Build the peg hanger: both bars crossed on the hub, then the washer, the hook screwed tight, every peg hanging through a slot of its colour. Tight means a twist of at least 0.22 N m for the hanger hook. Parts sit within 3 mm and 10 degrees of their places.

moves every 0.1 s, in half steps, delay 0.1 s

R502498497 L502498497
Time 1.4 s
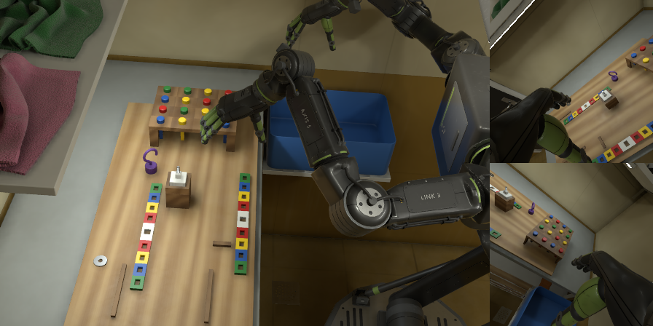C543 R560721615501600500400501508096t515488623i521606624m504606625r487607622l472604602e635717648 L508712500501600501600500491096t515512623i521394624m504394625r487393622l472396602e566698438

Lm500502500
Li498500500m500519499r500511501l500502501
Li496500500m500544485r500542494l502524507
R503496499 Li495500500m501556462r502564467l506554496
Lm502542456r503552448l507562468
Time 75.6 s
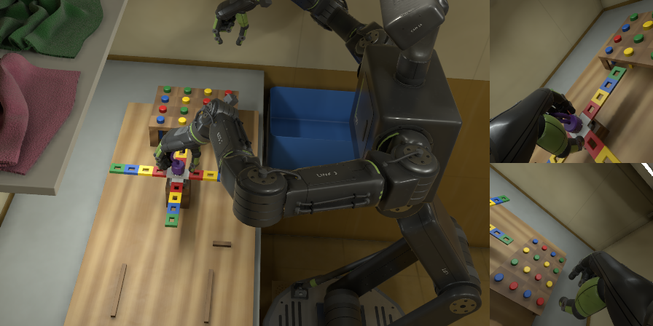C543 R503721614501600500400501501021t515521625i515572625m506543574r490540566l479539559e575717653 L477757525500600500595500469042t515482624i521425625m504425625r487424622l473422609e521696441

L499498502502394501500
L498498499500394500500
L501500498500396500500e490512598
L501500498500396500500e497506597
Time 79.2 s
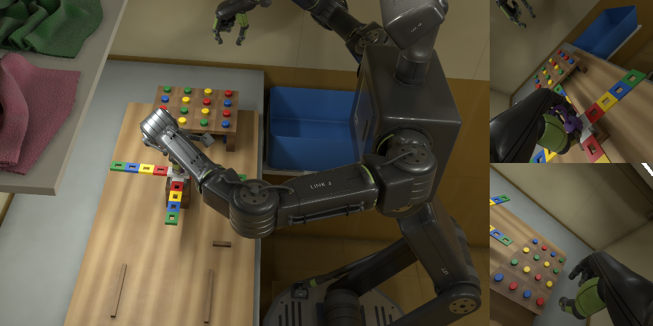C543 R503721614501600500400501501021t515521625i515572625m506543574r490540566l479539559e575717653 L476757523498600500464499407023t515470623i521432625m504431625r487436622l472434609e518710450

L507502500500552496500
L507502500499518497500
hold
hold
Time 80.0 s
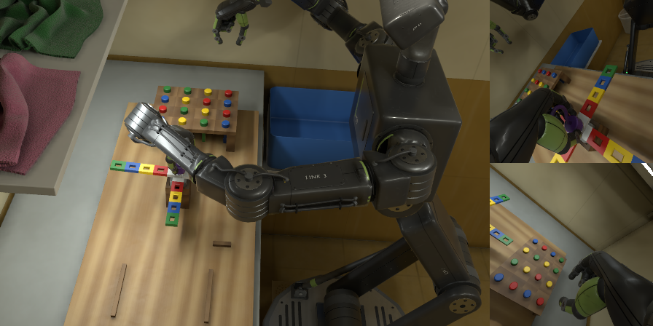C543 R503721614501600500400501501021t515521625i515572625m506543574r490540566l479539559e575717653 L476757523499600500448500414024t515471623i521433625m504431625r487436622l472434609e517710456

L506500497500412500500t501503500i500496500m500497500r500496500l500496500
L506498497500406500500t501506500i500494500m500495500r500493500l500493500e521478422
L507498500503410499500t501509500i500492500m500493500r500490500l500489500e518460441
L503498502503416499500i500496500m500493500r500492500l500492500
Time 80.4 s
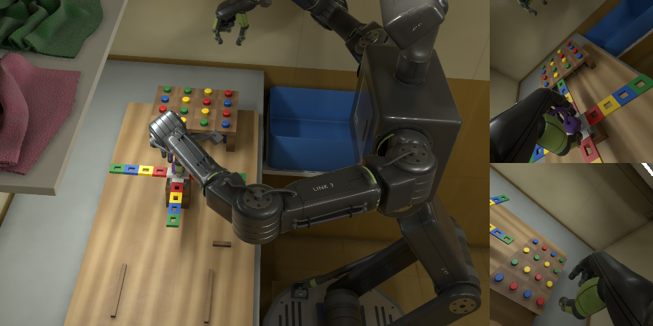C543 R503721614501600500400501501021t515521625i515572625m506543574r490540566l479539559e575717653 L477757523499600499514499401036t515477624i521427625m504426625r487429622l472427609e522705438

L502498504502424501500t500504501m500498500
L502496504502428501500m500502500
L502496501502428501500m500503500e501488498
L500496500502424501500
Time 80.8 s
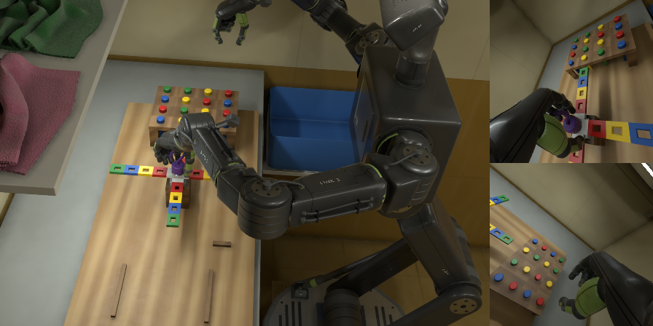C543 R503721614501600500400501501021t515521625i515572625m506543574r490540566l479539559e575717653 L478757524500600500563500423042t515482625i521425625m504424625r487424622l472422609e523698436

L500498500502418501500
L501498503502408501500
L501496503503400502500
L501496503503396502500e478494579
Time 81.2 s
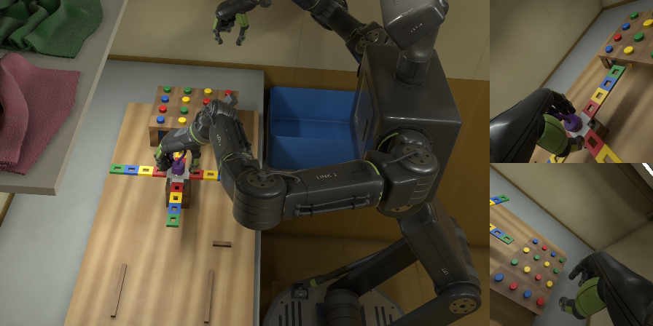C543 R503721614501600500400501501021t515521625i515572625m506543574r490540566l479539559e575717653 L478757524501600500595500469042t515482625i521425625m504425625r487424622l472422609e521698441

L499498502502394501500
L497498501500396500500
L500498500500396500500e489514600
L501500498500396500500e496506599
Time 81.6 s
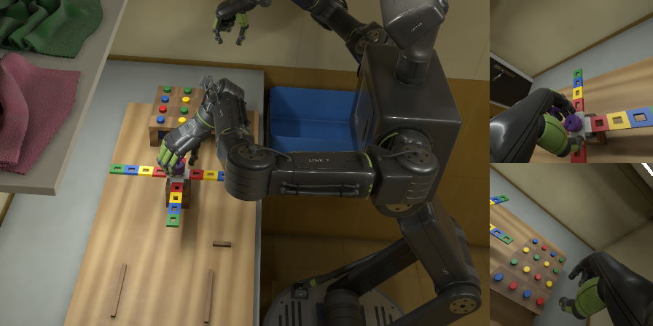C543 R503721614501600500400501501021t515521625i515572625m506543574r490540566l479539559e575717653 L477757525499600501585500553042t515482625i521425625m504425625r487424622l472422609e516699464

L501500498499394497500e503502599
L499498497501396498500
L501498498500402500500
L502498497500436500500
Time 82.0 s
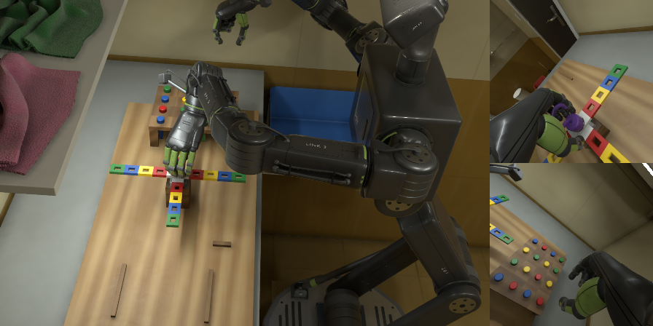C543 R503721614501600500400501501021t515521625i515572625m506543574r490540566l479539559e575717653 L476758525500600500523500597042t515482625i521425625m504425625r487424622l472422609e517702483

L502498497500476500500
L502496497
hold
Lt500495500i500504500m500504500r500505500l500504500
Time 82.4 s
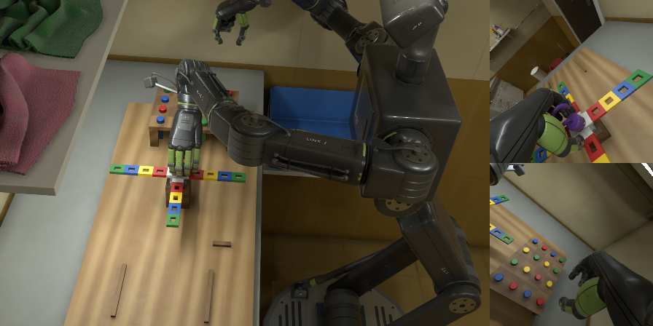C543 R503721614501600500400501501021t515521625i515572625m506543574r490540566l479539559e575717653 L476757525500600500512500599042t515482625i521425625m504425625r487424622l472422609e517701485

L501498498500504500500t500488500i500511500m500512500r500512500l500512500
L499498497500508500500t500492500i500509500m500508500r500508500l500508500
L498498496500516500500t500495499i500501500m500498500r500502500l501502500
L498498499500528500500t501489496i499503498m500497499
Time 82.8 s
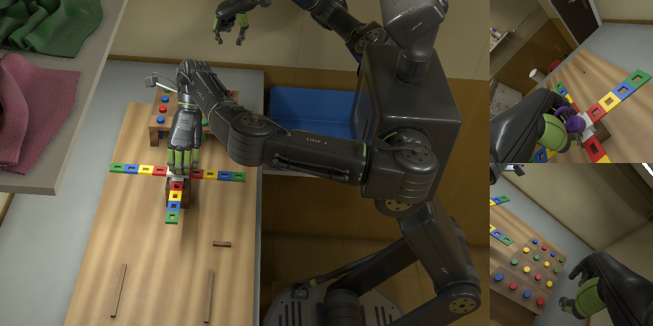C543 R503721614501600500400501501021t515521625i515572625m506543574r490540566l479539559e575717653 L475757525500600500518500598027t515474625i521431626m504432625r487433622l472431609e517701484

L500500500500552500500t502478492i499509497m500501498
L501500498500578500500t502482494
L504498498502590501500t500488497i500513498m500507499r500503500l500503500
L505500499500592500500i500513497r500504500l500504500
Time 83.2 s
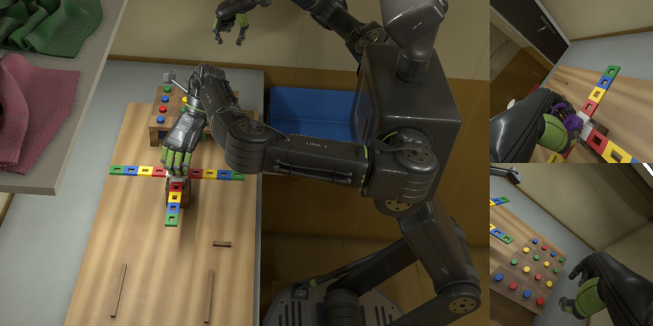C543 R503721614501600500400501501021t515521625i515572625m506543574r490540566l479539559e575717653 L475758525500600500558500581024t516468623i521429625m504429624r487431622l473429609e516699477

L505500499500592500500t500488497i500513497
L504502500500594500500t501484495i500513497m501506498r500503500l500503500
L504502500500594500500t502480494i500513497m501506498
L504500500498592499500t502477492i499514496m501507498
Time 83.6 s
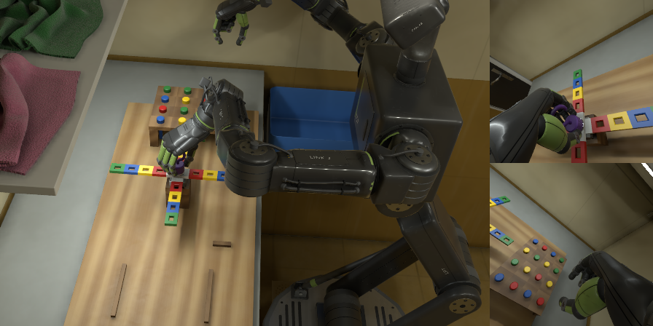C543 R504721614501600500400501501021t515521625i515572625m506543574r490540566l479539559e575717653 L476758525500600500597500524024t515471624i521432625m504431625r487436622l473433609e516696459

L505500499498592499500t502476491i499514496
L505502499499594497500
L506502497499594497500i500515496m500508498
L506502497499594497500
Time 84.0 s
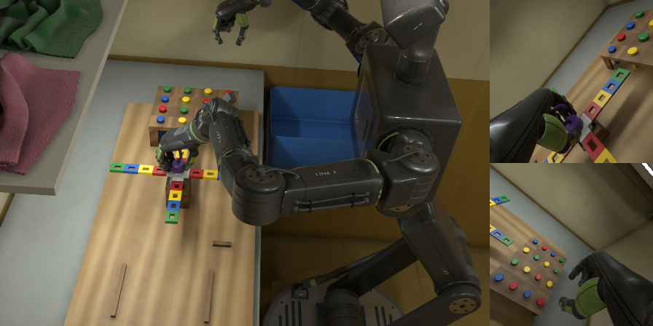C543 R503721614501600500400501501021t515521625i515572625m506543574r490540566l479539559e575717653 L477758525500600499590500456023t515470623i521432625m504431625r487436622l473434609e520697443

L506504497499594497500
L506502497500594496500
L506502497500594496500t503478492m501509497
L506502497499596497500
